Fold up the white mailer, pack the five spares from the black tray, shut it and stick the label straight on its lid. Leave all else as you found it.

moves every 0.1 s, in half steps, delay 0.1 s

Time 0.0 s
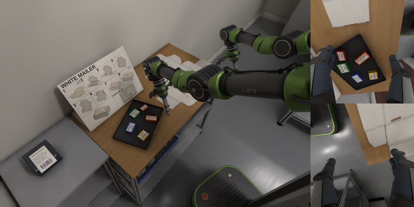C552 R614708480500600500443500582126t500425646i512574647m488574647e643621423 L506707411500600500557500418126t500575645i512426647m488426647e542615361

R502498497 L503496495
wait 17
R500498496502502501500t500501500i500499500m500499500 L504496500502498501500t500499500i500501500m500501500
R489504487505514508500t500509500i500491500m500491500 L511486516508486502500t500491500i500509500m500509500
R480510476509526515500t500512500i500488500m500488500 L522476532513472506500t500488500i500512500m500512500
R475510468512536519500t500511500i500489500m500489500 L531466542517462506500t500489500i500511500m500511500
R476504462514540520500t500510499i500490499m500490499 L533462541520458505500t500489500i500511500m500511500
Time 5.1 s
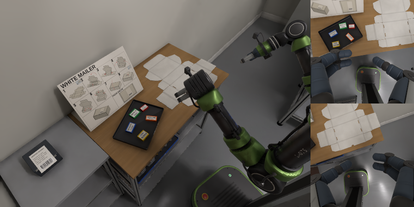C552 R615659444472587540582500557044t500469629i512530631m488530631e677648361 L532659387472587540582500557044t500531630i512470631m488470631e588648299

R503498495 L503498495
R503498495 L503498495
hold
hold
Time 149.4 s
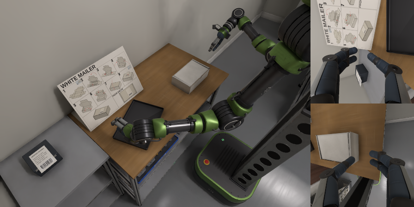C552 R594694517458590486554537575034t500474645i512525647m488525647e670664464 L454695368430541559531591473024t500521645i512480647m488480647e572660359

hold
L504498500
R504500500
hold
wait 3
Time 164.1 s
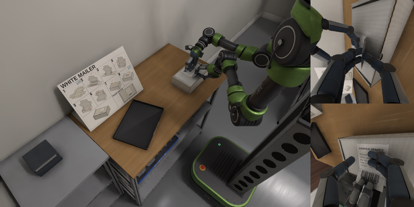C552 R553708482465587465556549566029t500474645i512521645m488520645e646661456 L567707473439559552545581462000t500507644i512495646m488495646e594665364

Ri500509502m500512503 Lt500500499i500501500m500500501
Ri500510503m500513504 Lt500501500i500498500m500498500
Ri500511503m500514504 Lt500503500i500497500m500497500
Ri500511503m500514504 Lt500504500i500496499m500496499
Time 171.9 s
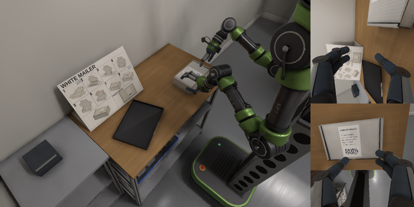C552 R578691483478597507564509576062t500460645i512539647m488539647e663666441 L543691435435550557537587467060t500539645i512462647m488463647e605662330

R536460534507498519500
R520478517
hold
hold
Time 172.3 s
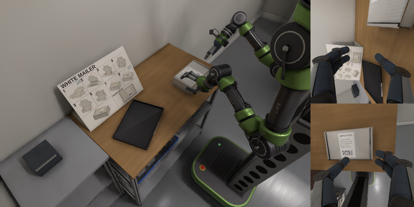C552 R583685489468594510562513577061t500461645i512539647m488538647e667666438 L542691435435550557537587467060t500539645i512462647m488463647e605662330

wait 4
L504498498
hold
hold
R501500498
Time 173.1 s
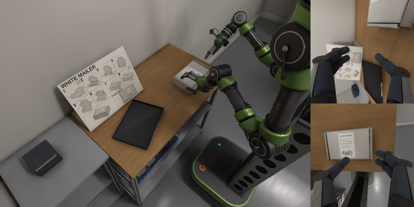C552 R583684489468594510562513577061t500461645i512539647m488538647e667666439 L543691435435550557537587467060t500539645i512462647m488463647e604662330

hold
hold
hold
hold
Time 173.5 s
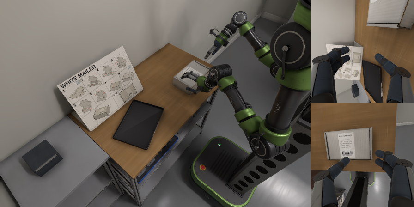C552 R583684489468594510562513577061t500461645i512539647m488538647e667666439 L543691435435550557537587467060t500539645i512462647m488463647e604662330

hold
hold
hold
hold
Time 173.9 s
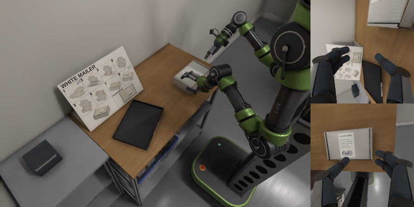C552 R583684489468594510562513577061t500461645i512539647m488538647e667666439 L543691435435550557537587467060t500539645i512462647m488463647e604662330

done
